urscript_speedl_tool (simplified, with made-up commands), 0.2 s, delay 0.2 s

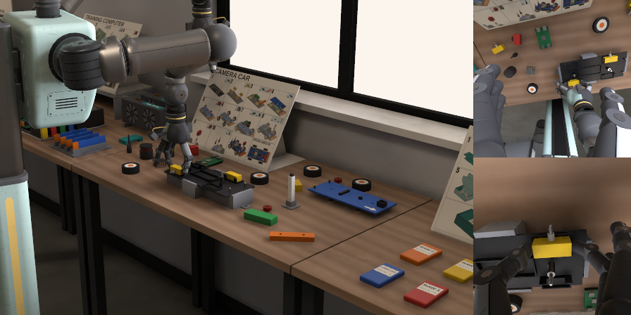R -180 777 2144, 1 100 -1, -68 1 74, 48, tips 0 -34 145, 23 81 144, 0 32 146, -23 81 144. L -107 491 2308, 0 100 0, 47 0 -88, 126, tips 0 76 145, 23 -74 147, 0 -74 147, -23 -74 147. Base. Camera 1623, 0 33 94, 100 0 0

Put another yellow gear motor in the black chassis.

right: speedl(in_tool([0.003, -0.001, -0.084, 0.00, 0.00, 0.00]), a=5)
right: rq_move(128)
right: set_thumb([0.000, 0.005, 0.000])
right: set_index([0.000, 0.032, -0.023])
right: set_middle([0.000, 0.000, 0.000])
right: set_ring([0.000, 0.032, -0.023])
left: speedl(in_tool([0.000, 0.000, 0.000, 0.00, 0.00, 0.00]), a=5)
left: rq_move(0)
left: set_thumb([0.000, 0.000, 0.000])
left: set_index([0.000, 0.000, 0.000])
left: set_middle([0.000, 0.000, 0.000])
left: set_ring([0.000, 0.000, 0.000])
set_base([0.000, 0.000, 0.00])
